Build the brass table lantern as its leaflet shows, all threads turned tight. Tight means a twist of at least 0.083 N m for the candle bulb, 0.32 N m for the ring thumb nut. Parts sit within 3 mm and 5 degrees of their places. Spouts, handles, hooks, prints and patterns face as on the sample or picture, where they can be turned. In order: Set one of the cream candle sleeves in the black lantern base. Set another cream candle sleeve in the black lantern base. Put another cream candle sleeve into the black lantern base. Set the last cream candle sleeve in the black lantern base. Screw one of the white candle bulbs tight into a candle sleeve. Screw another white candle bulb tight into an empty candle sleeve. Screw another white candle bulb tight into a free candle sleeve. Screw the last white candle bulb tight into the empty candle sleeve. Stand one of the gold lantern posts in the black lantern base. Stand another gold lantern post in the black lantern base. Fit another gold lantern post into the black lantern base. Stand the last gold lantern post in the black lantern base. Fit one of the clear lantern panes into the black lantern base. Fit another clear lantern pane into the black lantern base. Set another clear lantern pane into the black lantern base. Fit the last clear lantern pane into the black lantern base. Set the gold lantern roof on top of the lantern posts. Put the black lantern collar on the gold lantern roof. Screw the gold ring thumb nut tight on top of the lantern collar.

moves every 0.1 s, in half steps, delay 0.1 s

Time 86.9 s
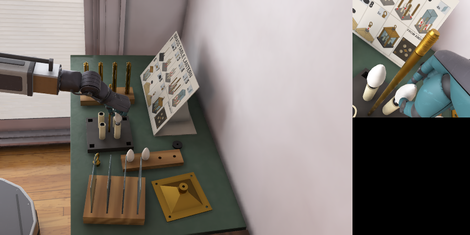C543 R480745509497599515599501515006t516529621i516567622m507532569r492529564l483531556e430693490

R500504502500552500500
R502502502498534500500
R502502500498518500500
hold
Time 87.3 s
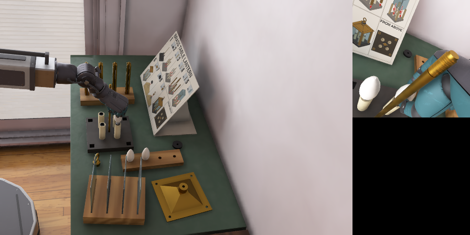C543 R480745509502599515599500487006t515529621i516567622m507532569r492529564l483531556e427693496

hold
R502504500t502509498i501493499
R502506500t500503500i500498500r500500499
Rt500499500i500501500r500500501
Rr499500500
R499502496502496500500r500500499
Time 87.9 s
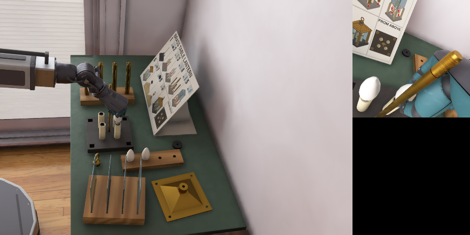C543 R480745509502599515599500487008t515527622i516569623m507532569r492529565l483531556e427693497

R496500489502486502500r500500499
R497500481500464502500
R507500483500438500500i500497500
R527500496500414500500
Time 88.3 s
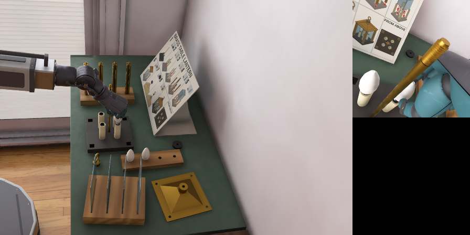C543 R479745506498599515600501507009t515527622i516571623m507532569r492529565l483531557e429693488

R543500511500402500500i500496500
R528500518502410500500t500498500i500501500m500500503r500500503l500500502
R499500520502430500500i500501500
R485500518502454500500i500500499m500500503l500500502
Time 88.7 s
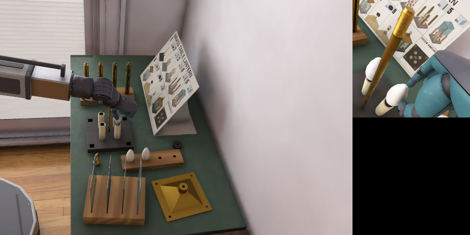C543 R484745508489599511574501568012t514523622i516568623m507532571r493529567l483531557e447693480

R483500518502474500500i500499500m500501503l500500502
R485502520502488500500t504504500l500500502
R485502520t505507499l500500502
R480502499500500502500m500500501
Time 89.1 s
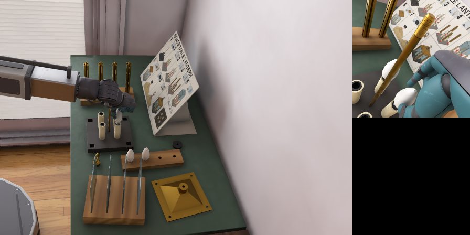C543 R480745512488599509560500580015t515520622i516568623m507533574r492529568l483530560e447693482

R475500476t502508499
R491500476t499501500m500500502r499501502l500500502
R514502488t498498500i499501500m500501503r499501505l500501506
R524502490m500501504r499501503
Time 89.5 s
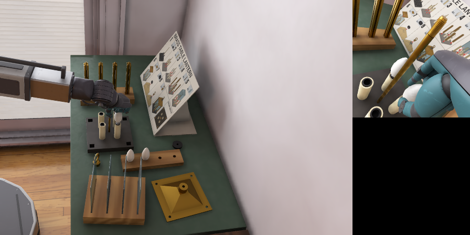C543 R477745509487599509560500580010t517527621i516571623m507533576r492529570l483530561e445693479

R523502485t499498500r500501503l500500502
R519502481m499501503l500500501
R517502482i500495499l500500501
R524500504i501494499m500500502
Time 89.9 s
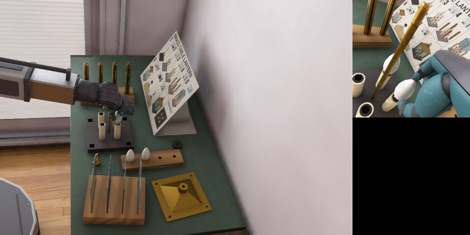C543 R481745506487599509560500580013t515525621i515572623m507534580r492530574l482531565e449694476

R529500525
R511500524i500501500m500500502r500500501l500501502
R488502512i500503501m500501503r500500502
R478502511l500501502
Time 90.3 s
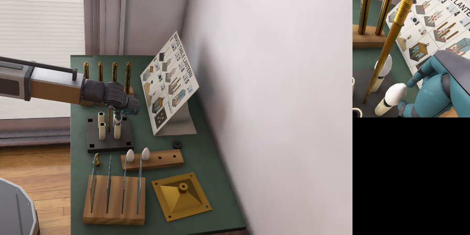C543 R484745509487599509560501580013t513524622i515568622m507535582r492530575l482531566e451694479

R479500515m500501502l500500502
R485502520
R487502518t504504500
R480502497t503506500
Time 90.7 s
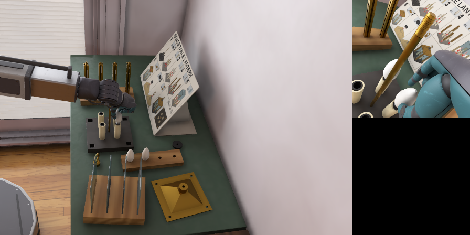C543 R480745512487599509560501580018t514520622i515570623m507536584r492530576l482532568e447694482

R475502476t502507500
R491502476t500502500
R510506485t499499500
R520506489
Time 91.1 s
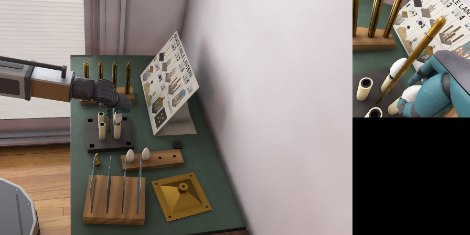C543 R477745509487599509560500580013t517526622i516571623m507536583r492530576l482531568e445693479

R523504485t499499500m499500502
R519502481i499497499m500500501
R513502480
R508502487
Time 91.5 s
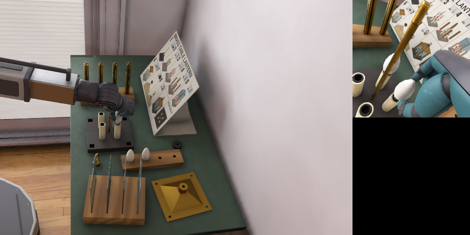C543 R481745506487599509560500580015t516524622i515573623m506536585r492530576l482531568e449694476

Ri500496500
Ri500497500
R500500500
R504500503
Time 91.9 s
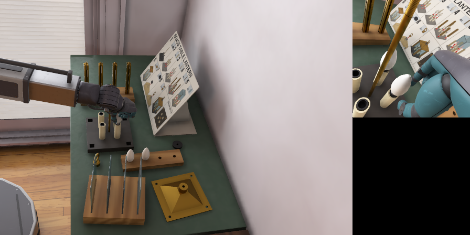C543 R482746504487599509560500580014t516524622i515571623m507536585r492530576l482531568e449694476

R514498516
R522494530i501498500
R511496524i500501500r499500500l500501501
R490500513i500502500m500500501r499501501l500501502
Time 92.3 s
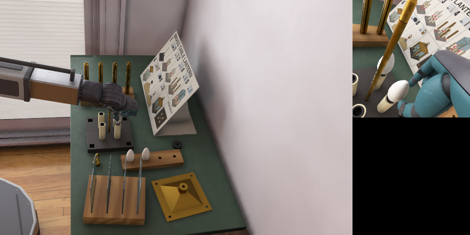C543 R484745509487599509560501580014t515524622i515568623m507536585r492530576l482531568e452693479

R480500511
R480500513
R483502518
R485502518t503505499
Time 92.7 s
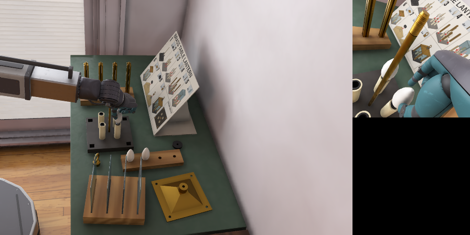C543 R480745511487599509560501580017t514521623i515570623m507536586r491532578l482532570e448693482

R478502497
R476502474t501505498
R492500474t500501500
R512504486t499499500
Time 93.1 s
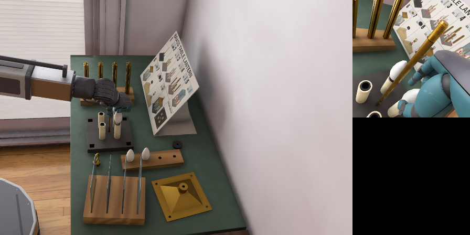C543 R476745509487599509560500580012t516526621i515570623m507536585r491532578l482532570e444693479

R524504490t499498501m499500501
R524502488
R519502483
R517502482i500497500
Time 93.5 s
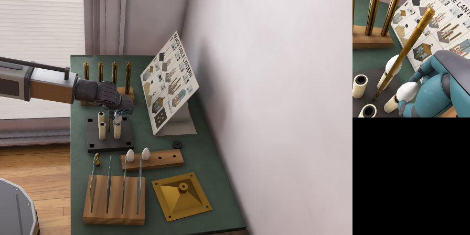C543 R480745507487599509560500580015t515524622i515573623m506536586r491532578l482532570e448693477

R524500504i500496500
R527500524
R511500524i500499500
R490500513i500501500
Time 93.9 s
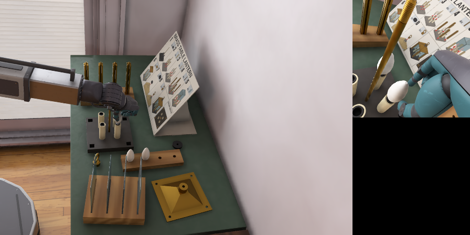C543 R485745508487599509560501580014t515524622i515569623m506536586r491532578l482532570e452693479

R480500511
R480502513
R483502518t503503499
R485500518t504505499
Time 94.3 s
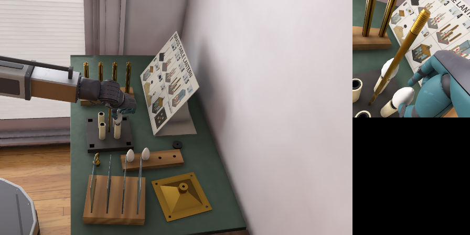C543 R480745511487599509560501580017t513521623i515570623m506536586r491532578l482532570e448693482

R480500497
R475502476t502505499
R492502474t499501500
R512504486t499499500
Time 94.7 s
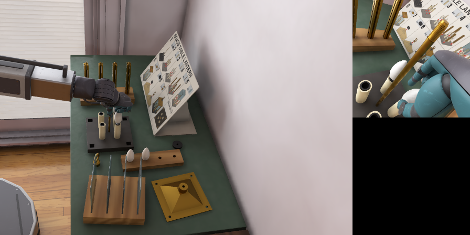C543 R476745509487599509560500580012t517526621i515570623m506536585r491532578l482532570e444693479

R524504490m501501502
R524504486
R519502481
R517500482
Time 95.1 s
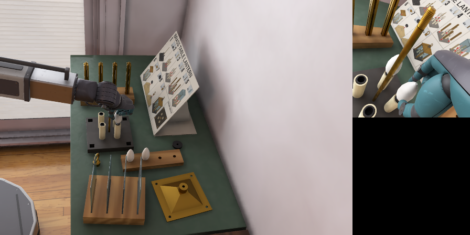C543 R480745507487599509560500580015t516525622i515573623m507537587r491532578l482532570e448694477

R524500504i499496500
R526500526i500496500
R510500526i500499500m499500500
R490500513i500501500
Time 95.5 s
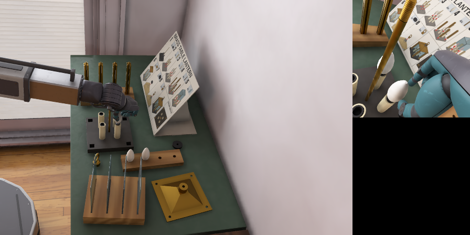C543 R484745508487599509560501580014t516524622i515570623m507537587r491532578l482532570e452694479

R480502509t500501500
R480502513i500501500
R483502520t502503500
R485502518
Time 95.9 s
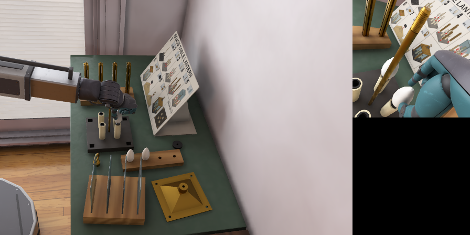C543 R481745511487599509560501580018t513521622i515571623m506537587r491532578l482532570e448694482

R478500497t502505500
R475502476t501505500
R491502476t500501500
R512504486t500499500
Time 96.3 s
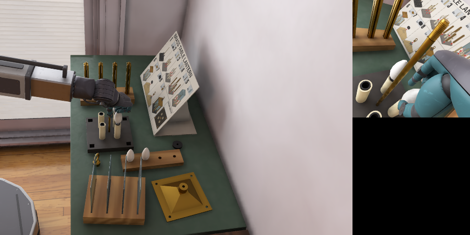C543 R476745509487599509560500580013t515526622i515571623m506537586r491532578l482532570e444693479

R524504490m501499501
R524504486
R519502483i500497500
R513500480
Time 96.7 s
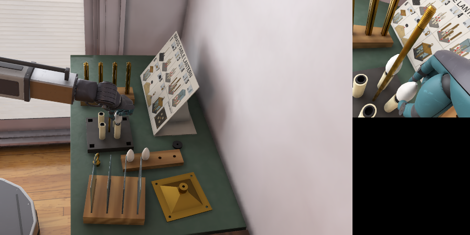C543 R480746507487599509560500580015t515524622i515573623m507536587r491532578l482532570e448694477

R508500487m499500500
Ri501496499
hold
Ri500497499
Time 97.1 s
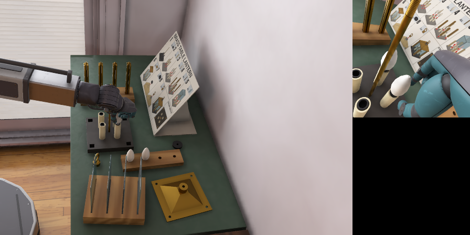C543 R481746504487599509560500580014t515524622i515572623m506536587r491532578l482532570e449694476

R502500502
R514500516i500497500
R524500530
R510502526i500500501
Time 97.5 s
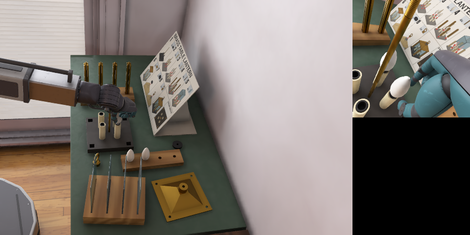C543 R483746507487599509560501580013t515524622i515569622m506536587r491532578l482532570e452694479

R490502513i500502501
R480500509
R480500513
R483502520t503503500
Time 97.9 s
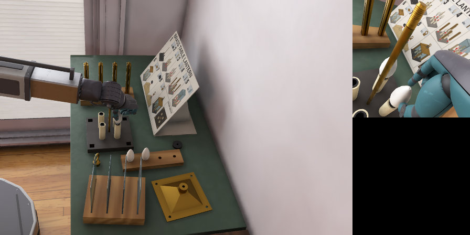C543 R481746510487599509560501580017t513521622i515571623m506536587r491532578l482532570e449694481

R485502518t503505499
R480502497
R475502476t501505499
R492502474t499500500m500501501
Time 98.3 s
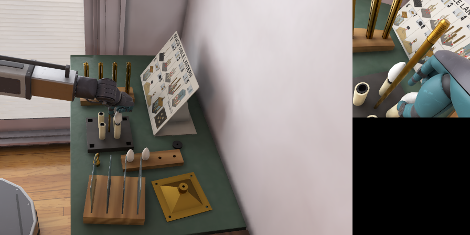C543 R477745511487599509560500580013t516525622i515571623m506536586r491532578l482532570e444694480

R513504484500500500500
R522504489m501501502
R522504487
R519502481
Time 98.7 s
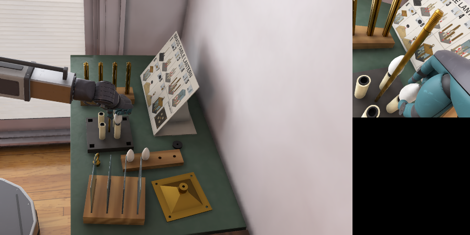C543 R479746508487599509560500580015t515525622i515573623m506537587r491532578l482532570e447694478

R517502482t500499500
R524500504i500497499m499499500
R529500525i500497499
R511500524
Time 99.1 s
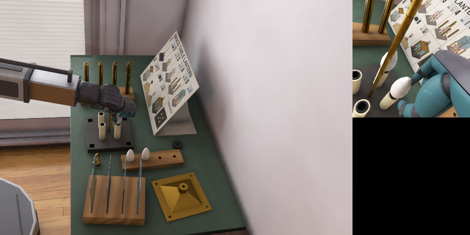C543 R483746507487599509560500580014t515524622i515570623m506536587r491532578l482532570e452694479

R488500512i500501500
R478500511
R480502513t502502500
R485502518
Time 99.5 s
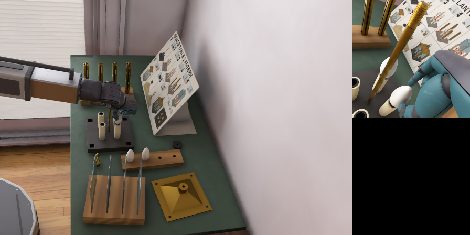C543 R481746510487599509560500580017t513521622i515570623m506536587r491532578l482532570e448694481

R487502516t503504500
R480502497t502505499
R475502476t501505499m500501501
R491502476t500501500
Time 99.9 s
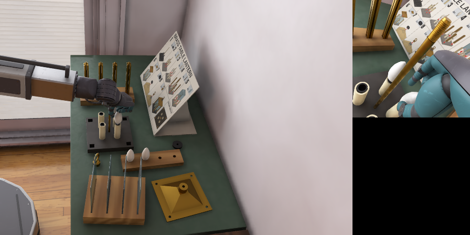C543 R477746511488599509560500580014t516525622i515571623m506536586r491532578l482532570e444694480

R513504484t499499500
R522504487
R523504485t499499500m500500502
R519502483i499498500m501500500
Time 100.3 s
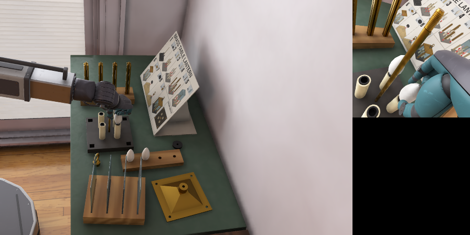C543 R479746508487599509560500580016t515524622i515573623m506537587r491532578l482532570e447694478

R519502483i499497500m500500499
R524500504i500496500m500500499
R529500525
R511500524
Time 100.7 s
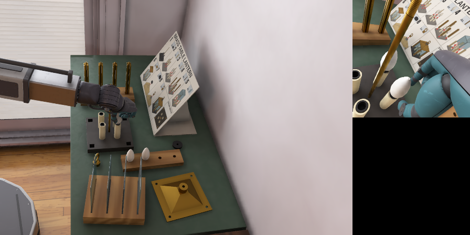C543 R483746507487599509560500580015t515524622i515571623m506537587r491532578l482532570e452694479

R488500512i500501500
R478500511i500501500
R482502513t503502500
R485502518
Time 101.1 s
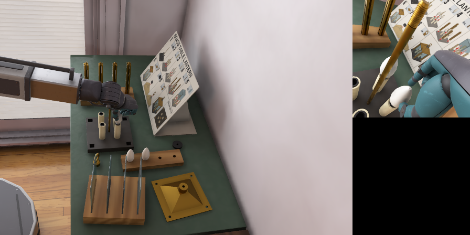C543 R481746510487599509560500580017t513521622i515571623m506537587r491532578l482532570e448694481

R487502518t503504500
R491502503t502505499
R494502487t501505499
R505502481t500502500m500500501
